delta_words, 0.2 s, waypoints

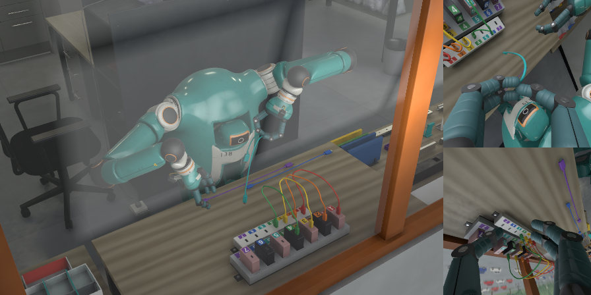R -82 1052 1290, 40 90 15, 13 -22 97, 46, tips 0 -32 146, 12 31 147, -12 31 147. L 104 938 1463, -50 85 -20, -87 -47 18, 0, tips 0 7 130, 12 -4 131, -12 -3 130. Base. Camera 1233, -2 55 83, 100 4 0

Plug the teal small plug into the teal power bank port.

R right 0 open 1t500500500i500500500m500500500 L left 45 up 18 near 29 ccw 9 tipleft 7 open 1t500488491i500510494m500510494
